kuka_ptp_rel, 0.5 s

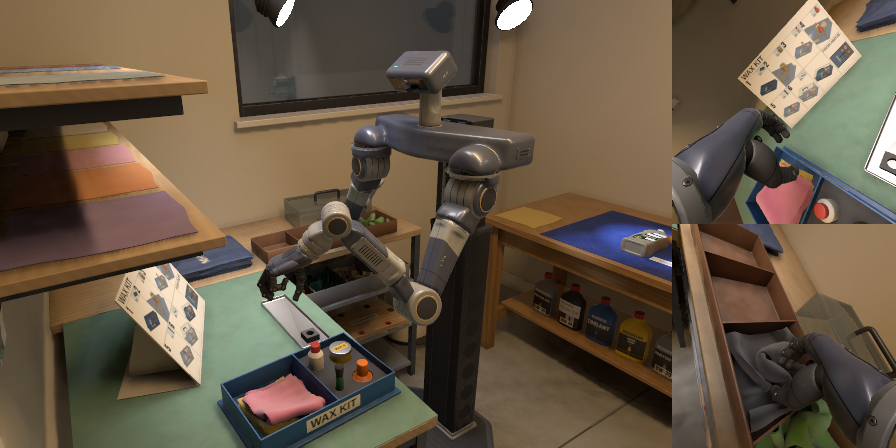R joints 98 34 46 82 14 -106 -86, -80 -596 854, 0 0 -100, 66 -75 0, 34, tips 15 22 124, 24 71 126, 6 72 125, -10 41 66, -21 39 60. L joints 5 42 -18 98 -154 95 172, 544 68 1022, 8 -5 -100, -83 55 -10, 44, tips 15 -17 124, 23 -76 125, 6 -76 125, -10 -40 66, -21 -39 60. Torso joints 601. Base. Camera 955 988 1576, -49 -80 -35, -85 53 -3

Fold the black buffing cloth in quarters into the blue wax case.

R: PTP_REL {A1 -0.16, A2 -1.63, A3 0.41, A4 -2.31, A5 0.72, A6 3.28, A7 -1.34}
R: GRIP(34.0)
L: GRIP(43.8)
